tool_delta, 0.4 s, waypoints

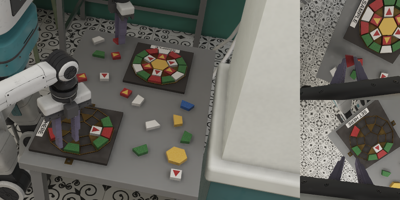R -154 948 851, 0 100 0, 82 0 57, 37. L -34 989 1401, 0 100 0, 40 0 -92, 26. Base. Camera 1896, 5 68 73, 100 -8 0

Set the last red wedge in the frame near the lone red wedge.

R500500500 L389605496500500481491 B500500500
